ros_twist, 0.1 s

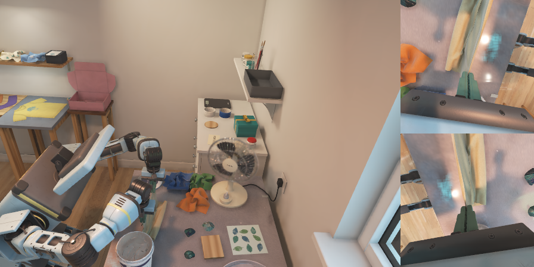R 555 -84 104, -2 12 -99, 100 0 -2, 2. L 567 106 111, -2 -12 -99, -100 1 2, 2. Base. Camera 786 -988 1129, 0 86 -52, 100 3 6

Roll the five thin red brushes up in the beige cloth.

right_twist: {linear: {x: 0.067, y: -0.003, z: 0.029}, angular: {x: -0.01, y: 0.06, z: -0.01}}
right_gripper: {position: 0.004}
left_twist: {linear: {x: 0.071, y: 0.000, z: 0.030}, angular: {x: -0.02, y: 0.06, z: 0.00}}
left_gripper: {position: 0.003}
cmd_vel: {linear: {x: 0.000, y: 0.000}, angular: {z: 0.00}}
